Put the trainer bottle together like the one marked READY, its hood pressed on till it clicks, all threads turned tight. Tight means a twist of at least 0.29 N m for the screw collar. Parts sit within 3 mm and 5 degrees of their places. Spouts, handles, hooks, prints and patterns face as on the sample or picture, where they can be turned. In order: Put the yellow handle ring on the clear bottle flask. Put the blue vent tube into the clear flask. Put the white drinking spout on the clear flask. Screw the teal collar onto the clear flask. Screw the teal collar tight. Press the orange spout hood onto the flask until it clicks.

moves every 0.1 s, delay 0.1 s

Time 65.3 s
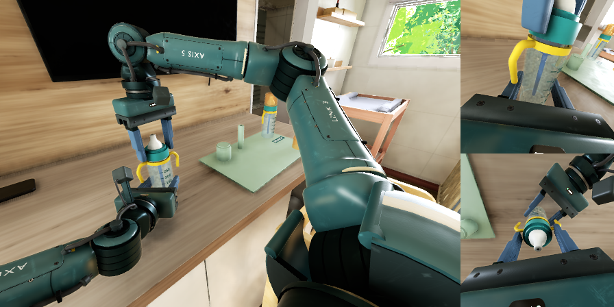C529 R455555339500600500461500408064e529512337 L456574342498516599600500502055e403552238 E451529

R500500501500448501500
R500500500500448500500e499506503
R500500500500448500500
R500500500500459500500
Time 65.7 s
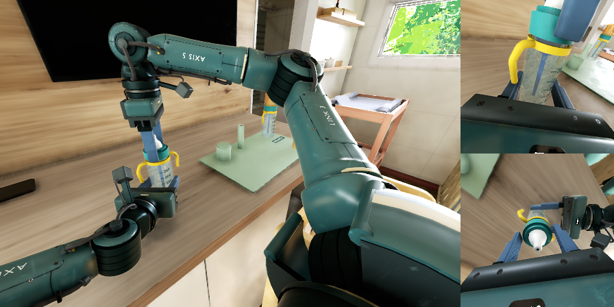C529 R455555339500600500536500407064e529515339 L456574342498516599600500502055e403552238 E451529

R500500501500479500500
hold
hold
R500501500500501500485
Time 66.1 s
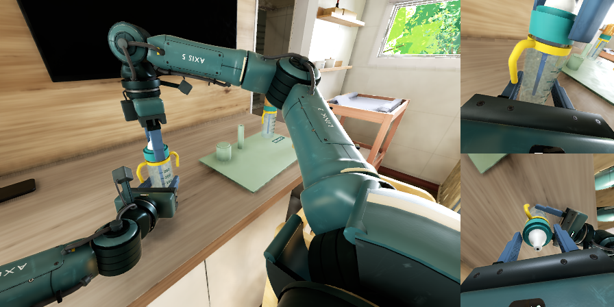C529 R455554339500600500552500415064e528516339 L456574342498516599600500502055e403552238 E451529

hold
hold
hold
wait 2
R500500500500523500500e501496498
